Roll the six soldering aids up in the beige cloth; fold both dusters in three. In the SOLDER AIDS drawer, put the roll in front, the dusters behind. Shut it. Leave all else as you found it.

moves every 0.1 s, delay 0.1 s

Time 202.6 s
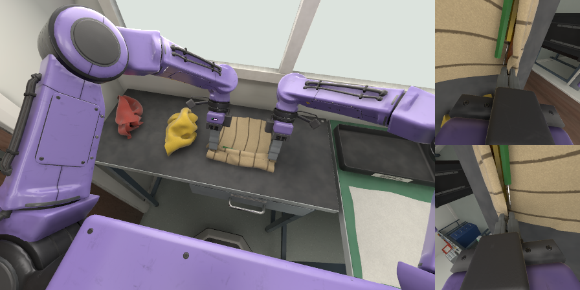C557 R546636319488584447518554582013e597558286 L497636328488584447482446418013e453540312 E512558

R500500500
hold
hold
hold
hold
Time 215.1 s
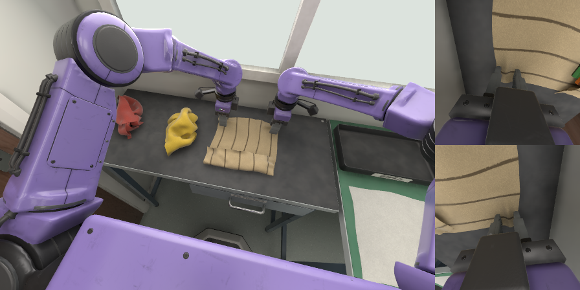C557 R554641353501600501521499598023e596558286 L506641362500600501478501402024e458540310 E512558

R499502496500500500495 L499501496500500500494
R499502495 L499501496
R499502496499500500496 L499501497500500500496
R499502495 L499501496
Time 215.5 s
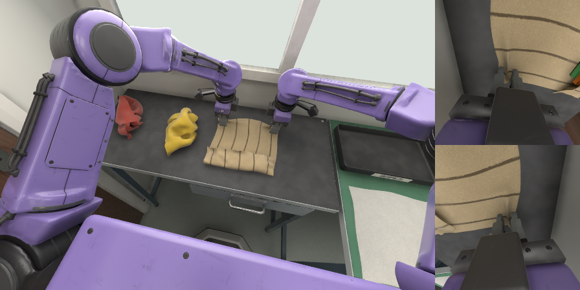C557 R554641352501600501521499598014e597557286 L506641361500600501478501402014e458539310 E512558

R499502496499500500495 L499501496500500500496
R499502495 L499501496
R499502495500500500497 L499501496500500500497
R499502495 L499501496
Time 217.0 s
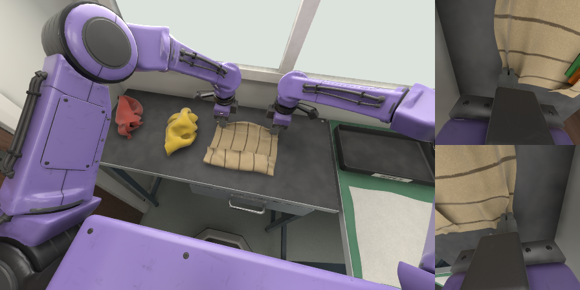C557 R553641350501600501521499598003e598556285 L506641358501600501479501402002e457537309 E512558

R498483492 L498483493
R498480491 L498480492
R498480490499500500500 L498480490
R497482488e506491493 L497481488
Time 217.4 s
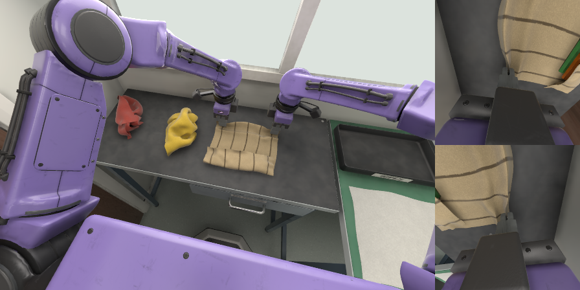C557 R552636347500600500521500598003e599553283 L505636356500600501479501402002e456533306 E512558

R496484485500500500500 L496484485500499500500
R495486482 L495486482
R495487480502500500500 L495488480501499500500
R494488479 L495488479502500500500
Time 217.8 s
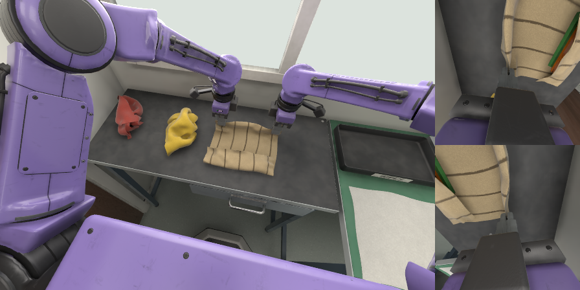C557 R551631342500600501521500598003e602549280 L504631351500600501479501402002e454527302 E512558

R494489479502500499500 L494489479
R494489479 L494489479502500500500
R495489480 L494489479
R494490479501500500500 L494490479501500499500
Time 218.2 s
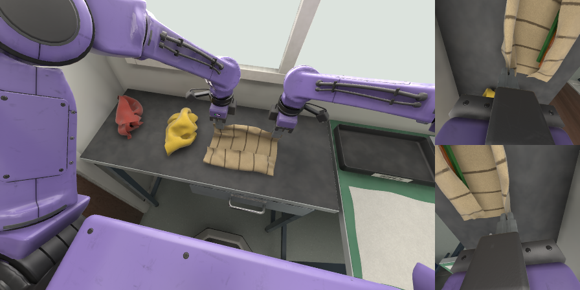C557 R550628336501600503521497598003e604545276 L502628345500600503479503402002e452521297 E512558

R494491479502500500500e508492489 L494491479501500499500
R494492479e508493489 L494493479502500499500
R494495479502500499500e507494490 L494495479
R495497479502500499500 L495497479502500500500
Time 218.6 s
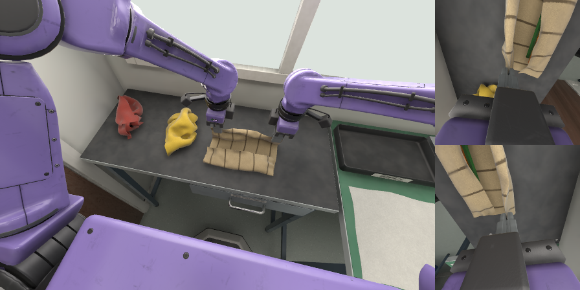C557 R548625329501600505521495598003e607543273 L501625338501600505479505402002e450516292 E512558

R495499479502500499500 L495499480502500500500
R495500479502500499500 L495500480503500500500
R494500480502500500500 L494501480
R494501480502500500500 L494501480503500499500
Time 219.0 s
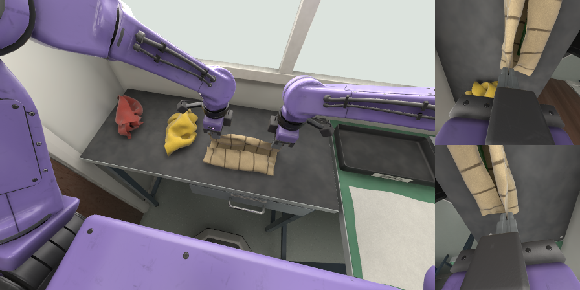C557 R546624323502600507521493597003e608540270 L499624331501600508479508402002e450513287 E512558

R494501480502500500500 L494501480
R494502480502500499500 L495501480502500499500
R495502480502500499500 L495501480502500500500
R495502480503500499500e503497494 L495502480503500500500
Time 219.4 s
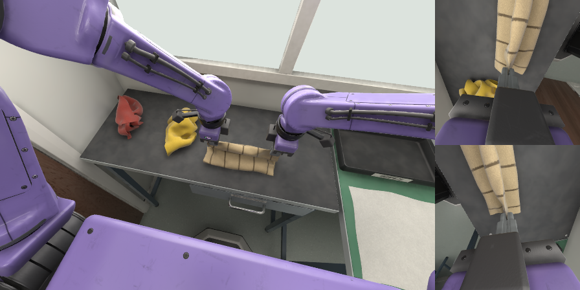C557 R545625316502599510521490597003e608538268 L497625325502599510479511403002e450510282 E512558

R495503481 L495503481
R495504481502500500500 L495505482502500499500
R496505484502500500500 L495506484502500499500
R496507485 L495507486
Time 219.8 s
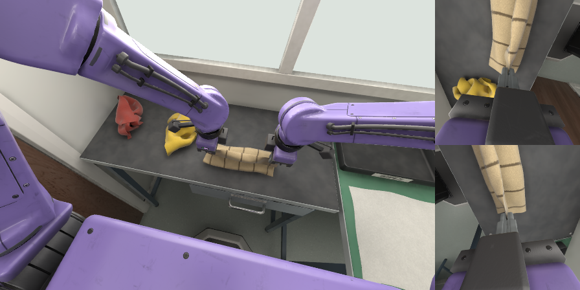C557 R543626310503599512521487597003e609537266 L496626319502599513479513403002e451508278 E512558

R496508487 L496507487502500500500
R496508488501500499500 L497508488
R497509488502500499500 L497509488501500500500
R497509488 L497509489501500499500
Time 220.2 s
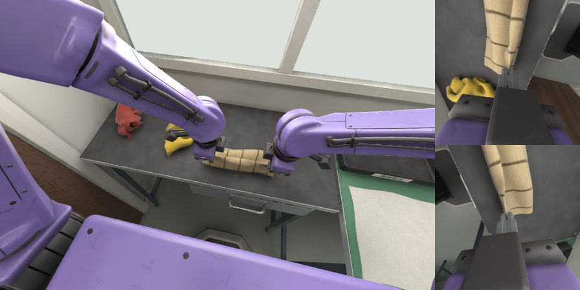C557 R542628306503599514521486597003e608537267 L495628315502599515479515403002e453507275 E512558

R497509488 L497509488502500499500
R497508489501500500500 L497509489
R498506492
hold
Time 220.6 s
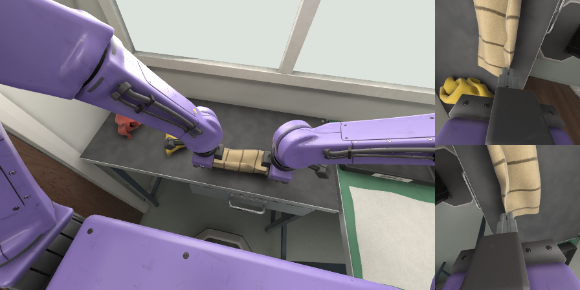C557 R541631302503599516521484596003e608536267 L494631311503599517480517404002e456507273 E512558

L499501498
hold
hold
hold
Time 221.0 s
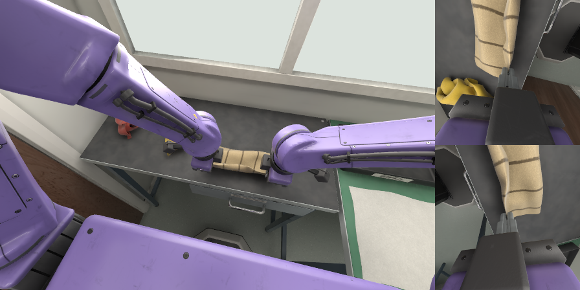C557 R541631302503599516521484596003e608536267 L493632311503599517479517404002e456507273 E512558

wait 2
R499502497501500500500 L500502499501500500500
R498504495502500500500 L499504497
R497506492502500499500e498501504 L499505496502500500500
R497506492503500499500 L498505495
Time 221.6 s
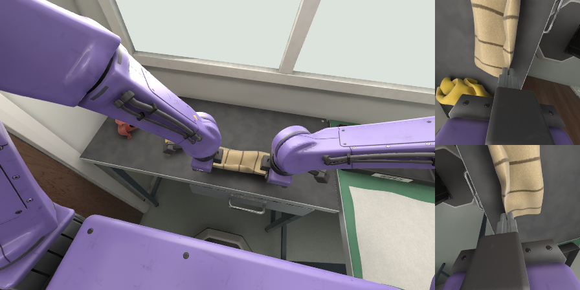C557 R541632301503599517521483596003e607536267 L493632310503598517479517404002e458507272 E512558

R497506492 L498505495502500499500
R497506492502500500500 L498506495502500499500
R497506492502500500500 L498506495
R497507492502500499500 L498507495502501499500
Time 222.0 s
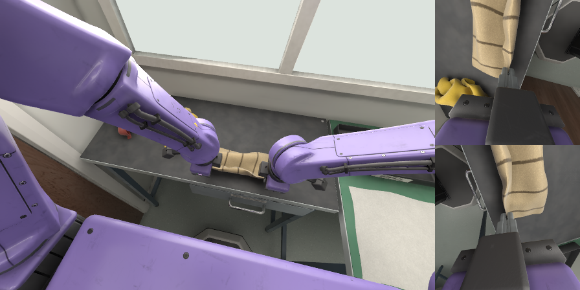C557 R540634298504598519521480596003e606537269 L493634309504598519480520404002e461507270 E512558

R498508493503500499500 L498507495502501499500
R498508494503500499500 L498508495503500499500
R498508494503500500500 L498508495503500499500
R499508494 L498508495503500500500
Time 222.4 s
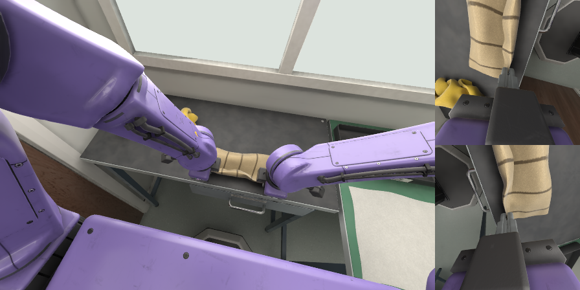C557 R539637296505597522521477595003e604536270 L492637307505598522479522405002e465508268 E512558

R499506496502500500500 L499506496502500500500
hold
hold
hold
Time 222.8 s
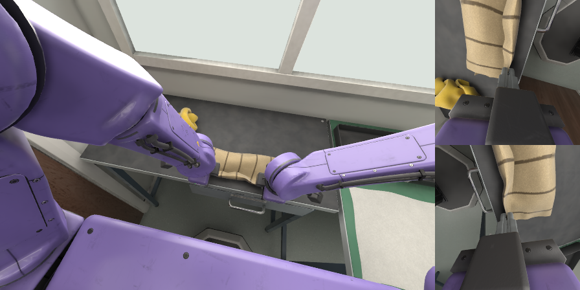C557 R539639295505597524521475595003e603537271 L492639306505597524479524405002e469508266 E512558

hold
hold
hold
R500500498499500500500 L499501498499500500500
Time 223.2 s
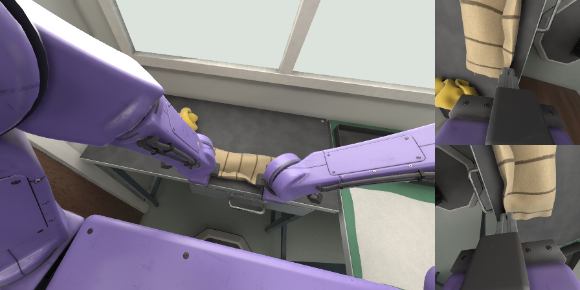C557 R539639295505597524521475595003e603537271 L492639306505597524479524405002e469508266 E512558

R500501497498500500511 L498501496498500500512
R500501497
L499500497
hold
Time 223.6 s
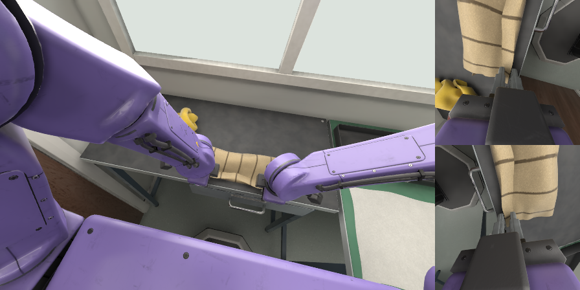C557 R539639294505597522521477595014e604537271 L492639305505597522479522405014e468508267 E512558

hold
L500500500
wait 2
R500499499499500500500 L500500499
R499496496496500501500 L499497497497500501500
R498493493493500501500 L498493493494500501500
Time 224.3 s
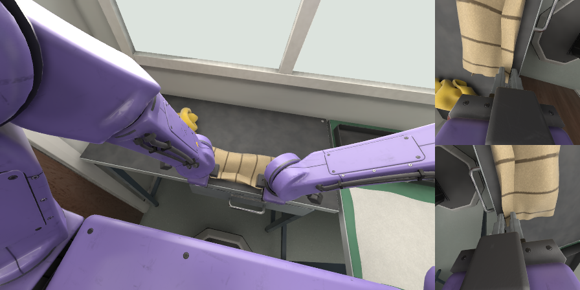C557 R539639294505598521521478595014e604537271 L491639304505598522479522405014e467508267 E512558

R498489492491500502500 L498489491491500502500
R497487492490500502500 L498487492489500502500
R498482496489500503500 L498482495489500503500e455499524
R500478499489500503505 L500478499489500503505e455500522
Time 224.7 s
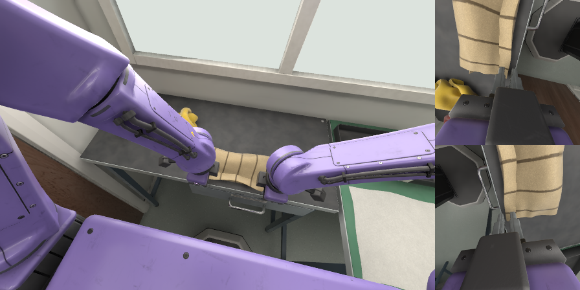C557 R538634291502600510521490597016e606536268 L491634302502600510479510403018e456507273 E512558

R504475504490499504500 L504475504490500502500
R509476508492499507519 L509476507491500502518
R518482513496499512500 L518482511
R527489518501500517519e550536457 L527489514497500501519
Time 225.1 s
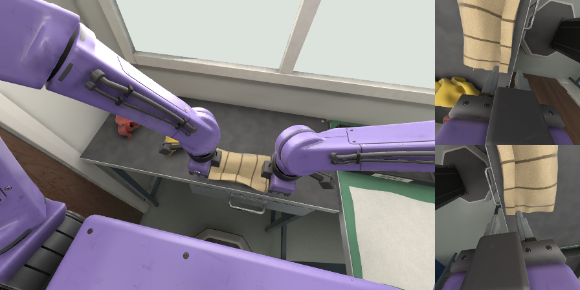C557 R540627293496600502521499598038e613538262 L493627304501600501479501402037e446508278 E512558

R535495520504500521500e553548447 L534494516
R538497521505500522519e549553442 L538496517500500500519
R539498521505500523500 L538496518500500500500
R538497522505500523518 L537497518500500500519
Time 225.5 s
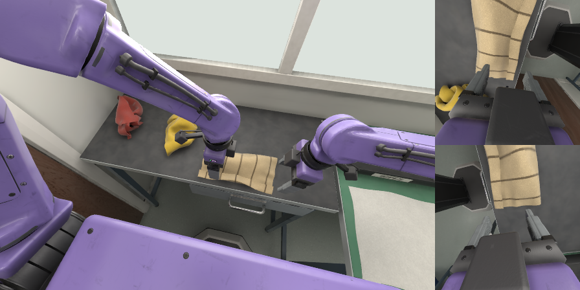C557 R552625301469595506521500598090e629553245 L505625310500600500479500402090e451510283 E512558

R539497522505501523500 L537497518
R538497521505501521500 L536497516
R528497515504501515500 L527498512
hold
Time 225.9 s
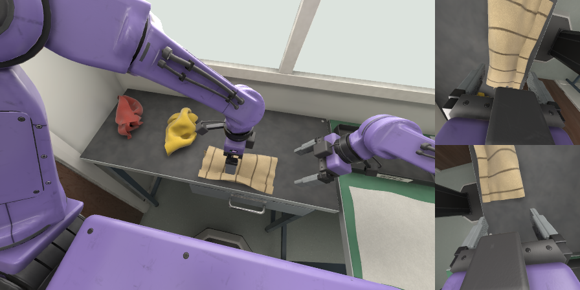C557 R563625307451586510521501598094e634565231 L515624314500600500479500402094e458514286 E512558

R505499503502500503500
hold
hold
R500500500
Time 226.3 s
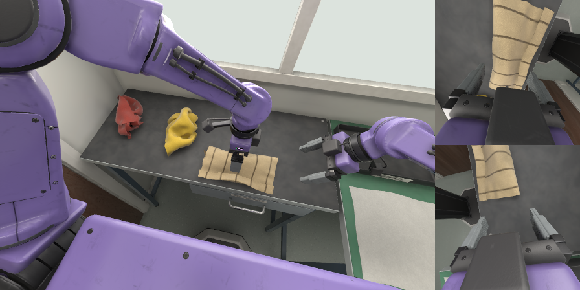C557 R564624307448585512521499598094e635566229 L516624315500600500479500402094e460515287 E512558

L502504501500500500497
L503512502
L503519503
L503522504
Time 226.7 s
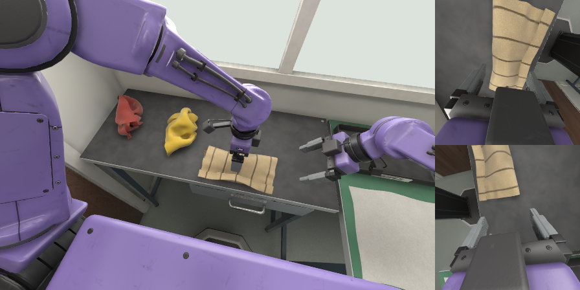C557 R564624308448585512521499598094e635566230 L517628316500600500479500402091e461516288 E512558

L503521503
L501519502
L500518500
L500517500
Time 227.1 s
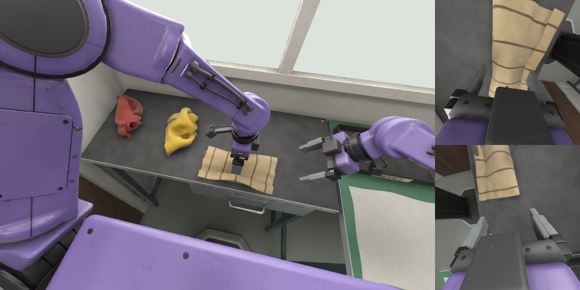C557 R564624307448585512521499598094e635566230 L518634316500600500479500402091e464519290 E512558

L500517500
L500516500
L500513500
hold
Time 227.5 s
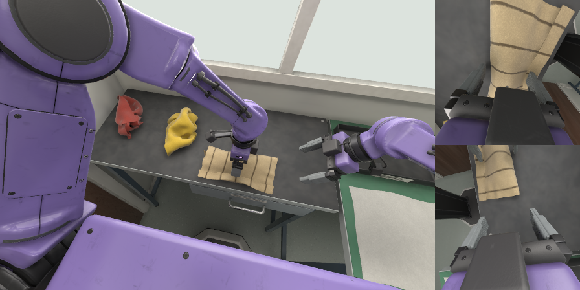C557 R564624307448585512521499598094e635566230 L518639316500600500479500402091e467521292 E512558

L500504500
hold
hold
hold
L500500501500500500497
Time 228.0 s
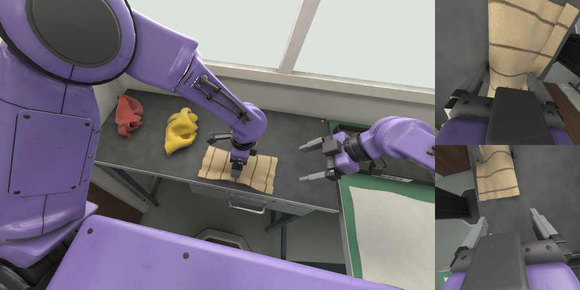C557 R564624307448585512521499598094e635566230 L518640316500600500479500402091e468522292 E512558

R500500500
L500500502
L500500502500500500497
L500500503
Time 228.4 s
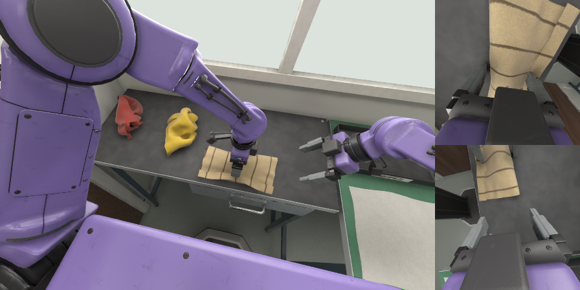C557 R564624308448585512521499598094e635566230 L518640317500600500479500402085e468522293 E512558

L501500502500500500497
L501500502
L501501502500500500497
L500501502
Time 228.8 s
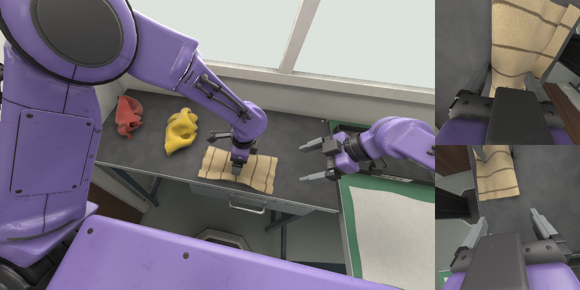C557 R564624308448585512521499598094e635566230 L518640318500600500479500402079e468522293 E512558

L500501502500500500497
L500500502
L500500503500500500497
hold
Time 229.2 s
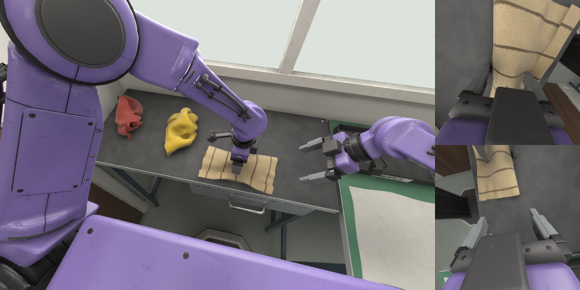C557 R564624308448585512521499598094e635566230 L518640318500600500479500402073e468523293 E512558

L500500503500500500497
hold
L501500503500500500497
hold
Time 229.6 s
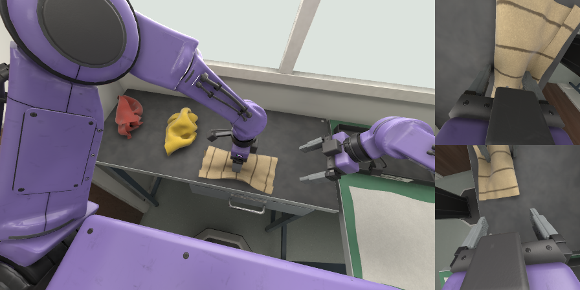C557 R564624308448585512521499598094e635566230 L518640319500600500479500402067e468523294 E512558

L501500503500500500497
hold
L500500502500500500497
hold
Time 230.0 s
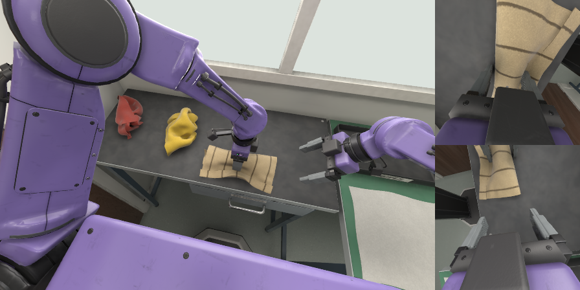C557 R564624308448585512521499598094e635566230 L518640320500600500479500402061e468524294 E512558

L500500501500500500497
hold
L500501501500500500497
hold
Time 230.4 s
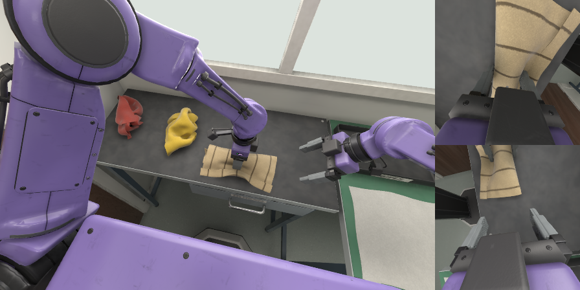C557 R564624308448585512521499598094e635566230 L518640320500600500479500402055e468524294 E512558

L500500501500500500497
L500500500
L500500500501500500497
hold
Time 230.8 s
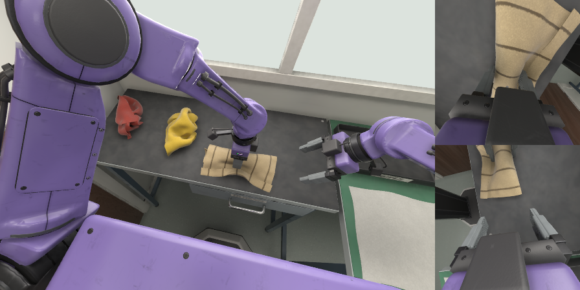C557 R564624308448585512521499598094e635566230 L518640320500600500479500402051e468524294 E512558

L500500500500500500497
hold
hold
hold
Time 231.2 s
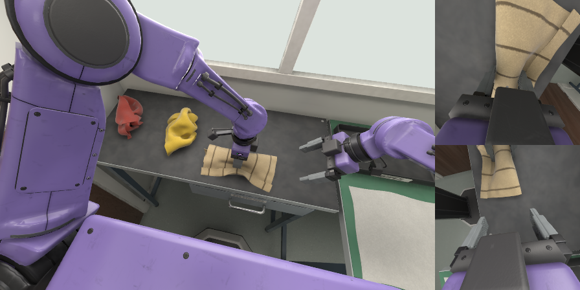C557 R564624307448585512521499598094e635566230 L518640320500600500479499402050e468524294 E512558

hold
hold
hold
hold
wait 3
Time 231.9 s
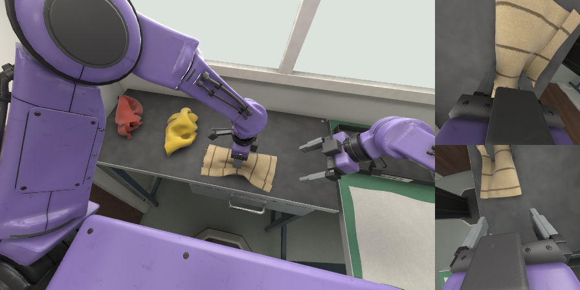C557 R564624308448585512521499598094e635566230 L518640320500600500479500402050e468524294 E512558

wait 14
L500498500
L500496500
L500493501501500499500
L500492501
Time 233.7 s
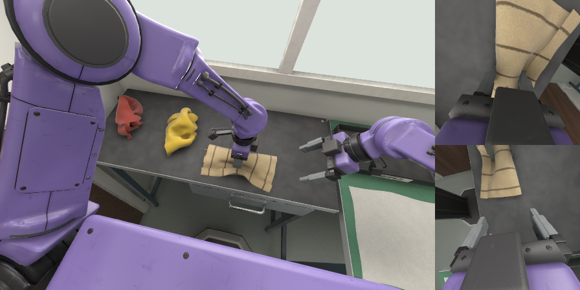C557 R564624307448585512521500598094e635566230 L518640320500600500479500402050e467523294 E512558

L499492501
L499493500
L499493500
L500493500
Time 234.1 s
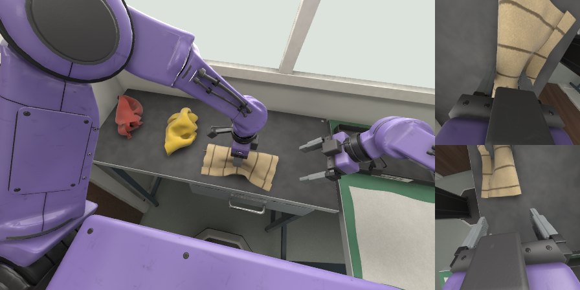C557 R564624308448585512521499598094e635566230 L518637320501600500479501402050e466522293 E512558

L500494501
hold
hold
hold
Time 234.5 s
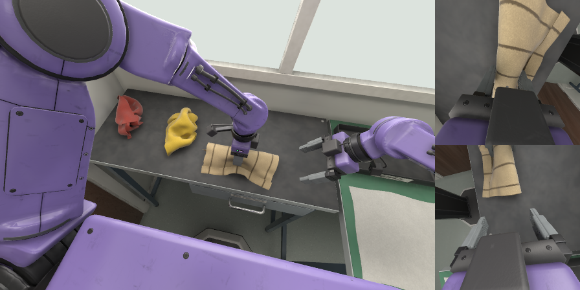C557 R564624308448585512521499598094e635566230 L518636321501600500479501402050e465521293 E512558

hold
hold
hold
hold
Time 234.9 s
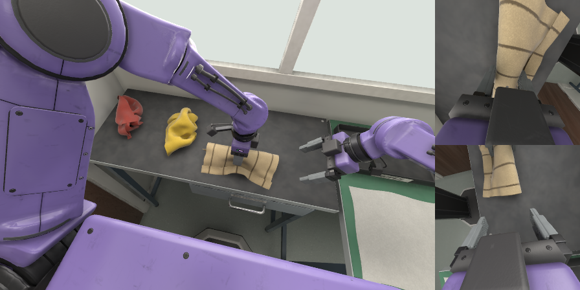C557 R564624308448585512521499598094e635566230 L518636321501600500479501402050e465521293 E512558

hold
hold
L500500499500500500497
hold
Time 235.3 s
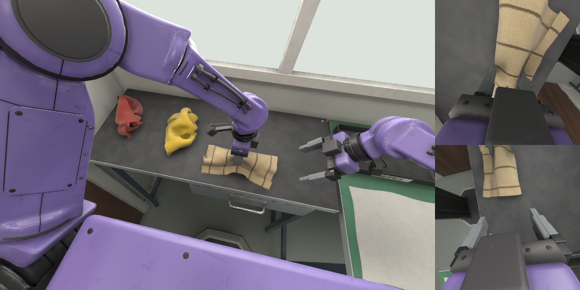C557 R564624308448585512521499598094e635566230 L518636321501600500479501402046e465521293 E512558

L500500500500500500497
hold
L500498501500500500497
hold
